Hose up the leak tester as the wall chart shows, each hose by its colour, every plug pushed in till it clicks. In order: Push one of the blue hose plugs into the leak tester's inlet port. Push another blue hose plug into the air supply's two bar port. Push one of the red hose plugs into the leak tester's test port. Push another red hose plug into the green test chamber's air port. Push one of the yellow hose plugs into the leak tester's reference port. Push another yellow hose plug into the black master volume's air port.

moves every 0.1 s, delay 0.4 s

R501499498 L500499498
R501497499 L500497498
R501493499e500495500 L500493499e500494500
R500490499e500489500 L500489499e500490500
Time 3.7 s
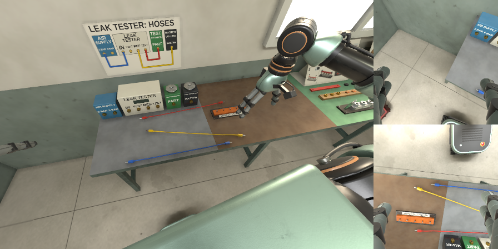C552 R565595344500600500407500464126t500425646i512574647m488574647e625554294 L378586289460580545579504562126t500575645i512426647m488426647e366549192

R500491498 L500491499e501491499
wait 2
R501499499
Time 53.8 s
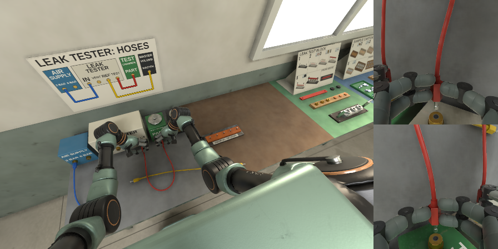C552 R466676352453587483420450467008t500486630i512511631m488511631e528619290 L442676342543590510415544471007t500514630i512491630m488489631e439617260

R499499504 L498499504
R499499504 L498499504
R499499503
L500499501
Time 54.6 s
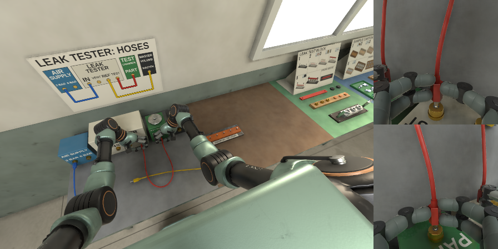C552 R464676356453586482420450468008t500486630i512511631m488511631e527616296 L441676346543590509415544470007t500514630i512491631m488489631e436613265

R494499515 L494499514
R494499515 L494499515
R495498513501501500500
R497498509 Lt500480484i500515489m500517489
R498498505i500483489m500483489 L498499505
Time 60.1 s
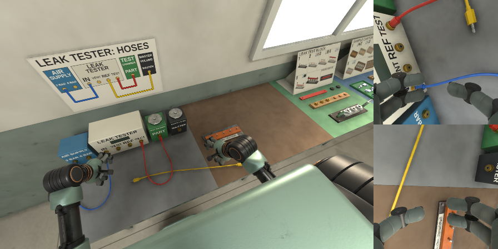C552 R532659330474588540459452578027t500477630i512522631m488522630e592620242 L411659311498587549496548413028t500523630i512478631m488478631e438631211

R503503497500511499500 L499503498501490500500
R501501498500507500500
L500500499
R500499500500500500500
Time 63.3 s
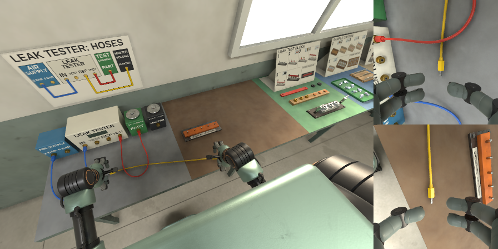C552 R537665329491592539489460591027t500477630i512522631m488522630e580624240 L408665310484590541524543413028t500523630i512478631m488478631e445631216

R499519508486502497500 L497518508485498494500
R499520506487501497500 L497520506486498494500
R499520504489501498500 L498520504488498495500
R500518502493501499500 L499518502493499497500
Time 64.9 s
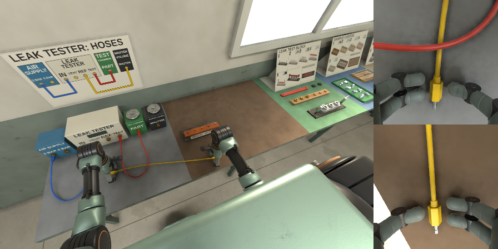C552 R537687335500600500492500600027t500477630i512522631m488522630e568630262 L406687316499600500533500406028t500523630i512478631m488478631e434626241

Rt500503500i500495500m500495500 Lt500497500i500505500m500505500
Rt500503500i500495500m500495500 Lt500498500i500505500m500505500
Ri500495500m500495500 Lt500497500i500505500m500505500
Rt500503500i500495500m500495500 Lt500497500i500505500m500505500
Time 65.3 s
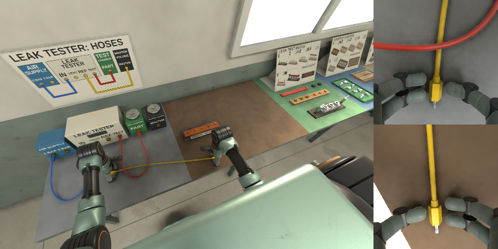C552 R537687335500600500492500600020t500481630i512518631m488518630e568630262 L406687316499600500533500406019t500518630i512482631m488482631e434626241

Rt500499500i500495500m500501500 Lt500501500i500505500m500501500
Rt500503498i500497499m500497499 Li500506499
Ri500498498 Lt500496498i500502498m500504498
Rt500505498i500498498m500496499 Lt500495497
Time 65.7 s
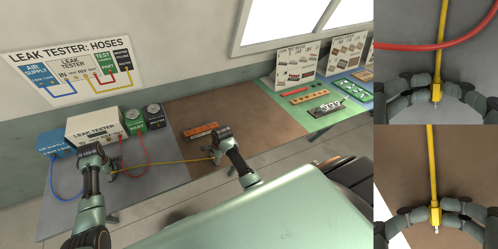C552 R537687335500600500492500600012t500484630i512513631m488513631e568630262 L406687316499600500533500406012t500516630i512487631m488487631e434626241

Lt500494497i500502498m500504498
Lt500494497i500504498m500504498
R501497496 L502497495m500505498
R504494489i500497498 L504493489
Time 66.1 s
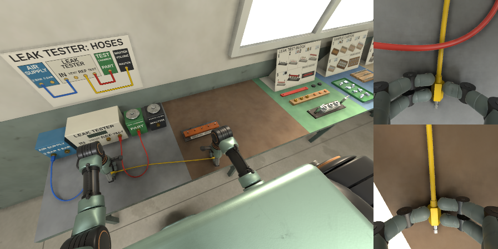C552 R537687335500600500492500600010t500484629i512511631m488512630e568630262 L406687316499600500533500406010t500516630i512490631m488488631e434626241

R509490477i500496498 L509490478t500494497i500504498m500506497
R515487464t500504498m500496498 L514487464
R513478466501499500500t500505498i500495498 L513479464t500493497i500505498m500507497
R506465481502498501500t500506497m500495497 L507465477502500500500t500492496
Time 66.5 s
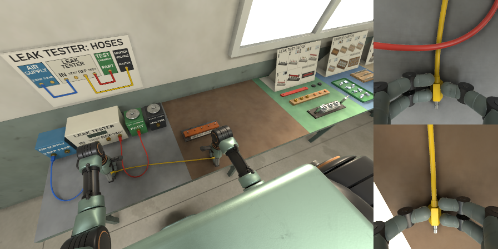C552 R537687334500600500491500600010t500485630i512511631m488512631e569630260 L406687315499600500533500406008t500515629i512490630m488488631e435627239

R497457502504496502500i500494497 L500457493505501500500i500505498m500508497
R489458516507493504500t500507496i500493496m500494497 L494458501508501501500t500491495i500506497m500508496
R484462524510490505500 L492463503511502501500t500490495m500509496
R483468526512489506500 L491469501513502501500
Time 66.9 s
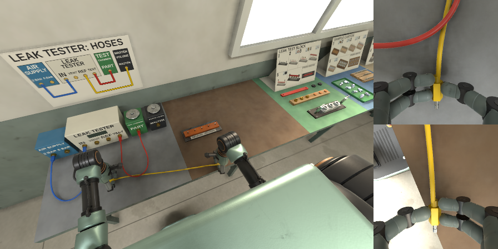C552 R542679323499600501491499600009t500485630i512511631m488512631e578627251 L411679303499600501533501406008t500515630i512491630m488489631e440630228

R482474526512489506500 L491475500514502501500t500489493i500507496m500510495
R480478528513489507500t500508495i500492495m500493496 L490478500514502502500
R479483529513489507500 L490483502513502502500
R479486532512489506500t500509495i500491495m500492496 L490486503513502501500t500488492i500508496m500511494
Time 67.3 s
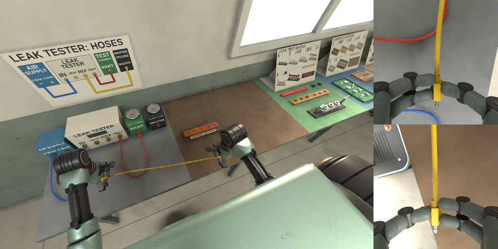C552 R538664328494599511482489598009t500485629i512511631m488512630e580627255 L409664302498599512531512406007t500515630i512491630m488489631e437630224

R481489530511490505500 L491489502512502501500
R484492524510491505500t500510494i500490494m500491495 L492492501511502501500
R490495515507494504500 L496495500508501501500t500486491i500509495m500512493
R496497506 L499497499
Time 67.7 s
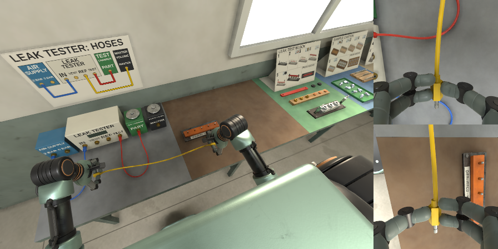C552 R528654343480594528467467588009t500485629i512511631m488512630e578627264 L405654304496594534527534410007t500514630i512491630m488489631e426630213

Rt500511494i500489493m500490495
Lt500485489i500510494m500513492
Rt500512493i500488493m500489495
hold
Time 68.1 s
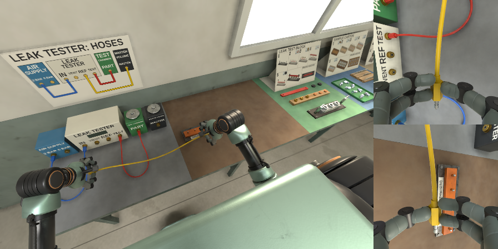C552 R523651352472589536460455580009t500485629i512511631m488512630e576628267 L402652305496589546525546415007t500514630i512491631m488489631e421628206

Rt500513492i500487492m500489494 Lt500484488i500511493m500515491
B501500500
R501499499t500514491i500486491m500488493 B509500500
Lt500483487i500512493m500516490 B524501500
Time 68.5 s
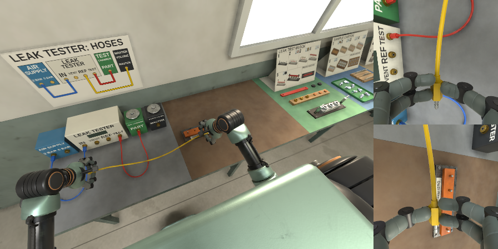C552 R522651352471589536460455580008t500485629i512511631m488511631e576628267 L402651305496589546525546415007t500514630i512491631m488489631e421628206

B539502500
Rt500516490i500485490m500487492 Lt500482486i500513492 B546503500
B545502500
Rm500486491 Lt500481485m500517489 B534502500
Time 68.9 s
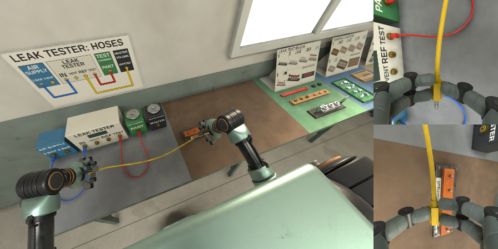C552 R522651353471589537460454579008t500485629i512511631m488511631e574628270 L402651306495588546525546415007t500514630i512491630m488489631e420628209

B516501500
Rt500517489i500484489m500485491
Lt500480484i500515491m500518488
Rt500518488i500483488m500484490
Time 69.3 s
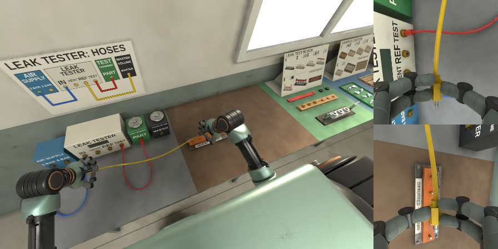C552 R523652352472589536460455580008t500486630i512511631m488511631e577627266 L402652305496589546525545414007t500514630i512491630m488489631e422628205

hold
hold
Rt500519487i500482487m500483489
hold
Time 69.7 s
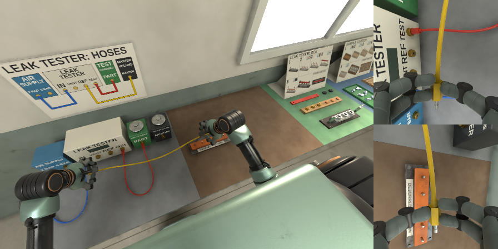C552 R522651352471589537460454579008t500486630i512511631m488511631e576628268 L402651305495588547525546415007t500514630i512491631m488489631e420628207

hold
hold
hold
hold
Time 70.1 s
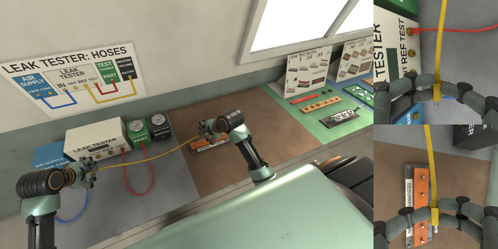C552 R522652352471589536460455580008t500486630i512511631m488511631e576627266 L402652305496589546525545415007t500514630i512491631m488489631e421628205

R491499500500497500500 L500500503500503500500
R483499498501493500500 L501499505500507500500
R477499497501488500500 L500499507500512501500
R475500498501484500500 L499500508500516501500
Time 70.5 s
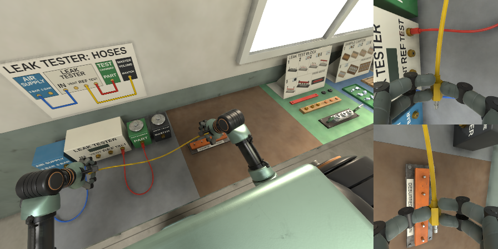C552 R522651353471589536460455580008t500486630i512511631m488511631e576628267 L402651305496589546525546415007t500514630i512491631m488489631e421628206

R474501499502483500500 L500501508501518500500
R475502498502483501500 L500502508501519500500
R477502497501482501500 L500502508500518501500
R477502498501482500500 L500502507500518501500
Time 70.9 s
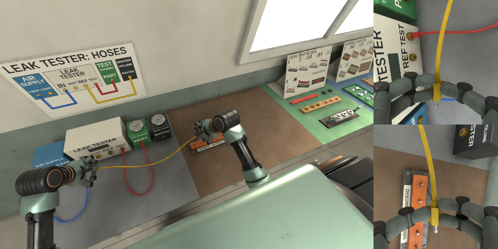C552 R515651352467588533450454573008t500486630i512511631m488511631e566630267 L402652308501589546514546412007t500514630i512491631m488489631e418627209

R477503499502482500500 L501503507500518501500
R477504498502482501500 L500504508501519501500
R478505498502482501500 L500505507501518501500
R479506499502482500500 L500505507500519501500i500514492
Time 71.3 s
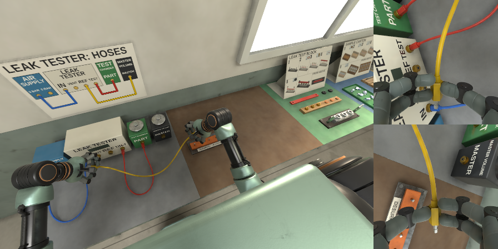C552 R504653351459588525433452557008t500486630i512511631m488511631e556630269 L402653312512589545489546412007t500514630i512491631m488489631e414626213

R479507499501483500500 L501506507500519501500
R479508499501482500500 L501507508500518501500
R480508499502482501500 L501508508500518500500
R480509499502482501500 L501509508500519501500
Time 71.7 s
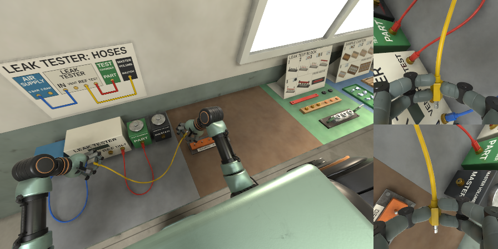C552 R494655351453587516421451536008t500486630i512511631m488511631e548630272 L402655315523589540465546418007t500514630i512491631m488489631e412625219

R482511499501483500500 L501511507500518501500
R481513499501482500500 L501513507500518501500
R483515499502482500500 L501515507500518501500
R483517500502483501500 L503517508500518501500
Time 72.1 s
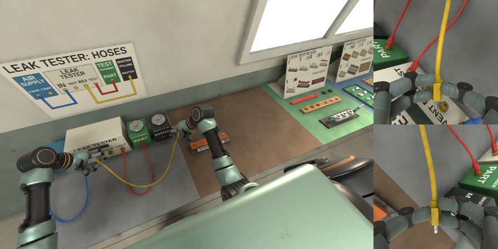C552 R485659350450586505415450513008t500486630i512511631m488511631e541628276 L403659318532589533444546431007t500514630i512491631m488489631e412624228

R484520501502483501500 L503520508501518501500
R486522501502483500500 L504522508501518502500
R490521501501486500500 L504520506500515502500
R494516501501490500500 L504516505500510501500
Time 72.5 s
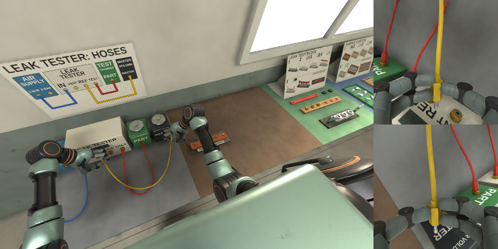C552 R478664350450587495414450492008t500486630i512511631m488511631e537626280 L403664321538589524429545446007t500514630i512491631m488489631e413622235

R498509500501495500500 L502508502500505500500
L501502499
hold
L501499498500500501500
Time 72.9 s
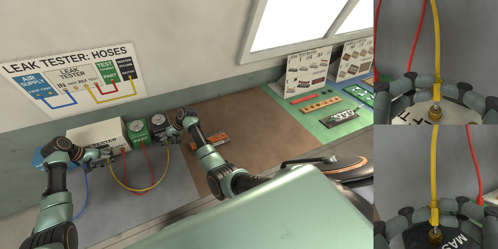C552 R472674350452586484419450471008t500486630i512511631m488511631e532622286 L404674324542590514417544466007t500514630i512491631m488489631e415620244

hold
hold
hold
hold
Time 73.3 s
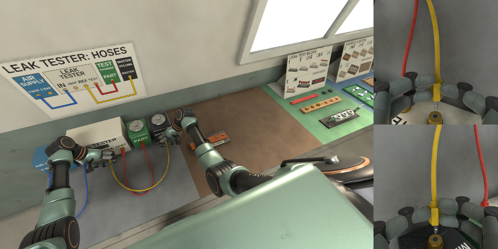C552 R471676351453587483420450467008t500486630i512511631m488511631e531622288 L405676325543590512415544470007t500514630i512491631m488489631e415619246

L500498500t500479483
hold
hold
Rt500519488i500481486
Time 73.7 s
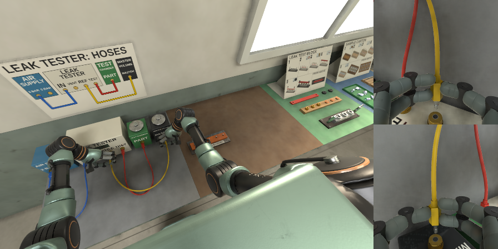C552 R471676350453587483420450467008t500486630i512511631m488511631e531622288 L405676325542590512415544470007t500514630i512491631m488489631e415619246

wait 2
R500499502499500500500 L500499502
R499499505498499499500 L499499505
R499498506 L499498505
R499499505 L499498505
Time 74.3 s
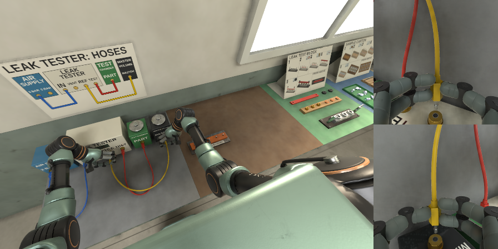C552 R471676351453587483420450467008t500486630i512511631m488511631e531622288 L405676325542590512415544470007t500514630i512491631m488489631e415619246

R499499504 L499499504
R499499504 L499499504
R499498504 L499499504
R499498504 L499498504
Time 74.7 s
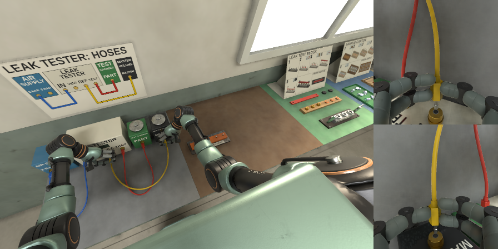C552 R470676352454587481420450467008t500486630i512511631m488511631e531620291 L404676327542590512415544470007t500514630i512491631m488489631e415618248

R499499503 L499498503
L500499501
hold
hold
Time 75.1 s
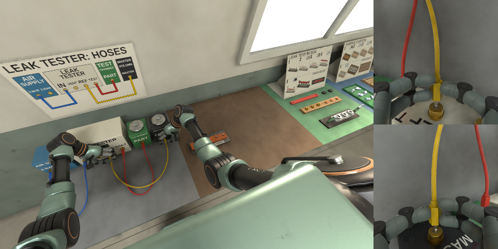C552 R469676355454587481420450467008t500486630i512511631m488511631e530618294 L403676329542590512415544470007t500514630i512491631m488489631e414616251

R498499505 L498499506
R496499511 L496499511
R494499515 L495499515
R494499515 L495498515
L495498513
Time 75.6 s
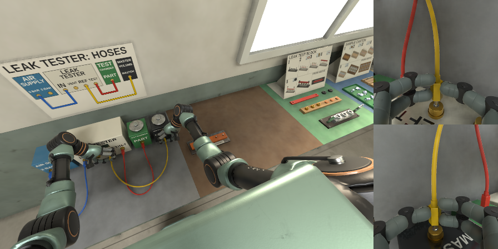C552 R469676355454587481420450467008t500486630i512511631m488511631e529618295 L403676330542590512415544470007t500514630i512491631m488489631e414615253

Rt500520486i500483489 L497498509t500480484i500516489m500518489
R498499505 L498499504
R500499500 L500499500
R501499497 L501498497
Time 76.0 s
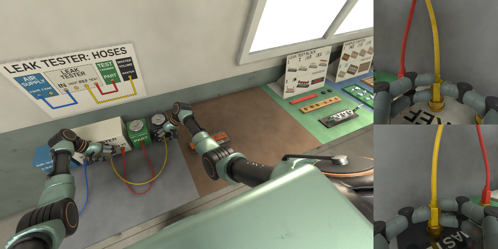C552 R467677360454587480420450467008t500486630i512511631m488511630e527614302 L401676335542590511415544470007t500514630i512491631m488489631e412612259

R502499496 L502498496
hold
R501499498 L501498498
R501499499 L501499499
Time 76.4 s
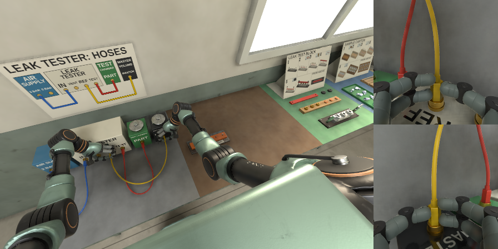C552 R468676358454587481420450467008t500486630i512511631m488511631e529616298 L402676333542590512415544470007t500514630i512491631m488489631e413613255

hold
hold
Rt500515490i500486492m500487493 Lt500484489i500512492m500514492
Rt500505497i500495498m500495498 Lt500494497i500504498m500505498
